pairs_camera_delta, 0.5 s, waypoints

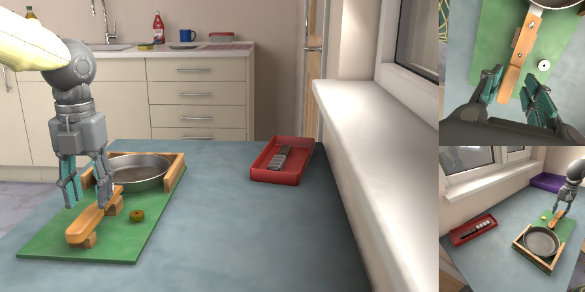R -236 87 733, 3 94 34, 100 0 -9, 46. Camera 409, -3 -94 -33

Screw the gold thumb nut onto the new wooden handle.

position x=+20 y=-14 z=+4 rotation rx=-1.4 ry=-39.4 rz=-14.1
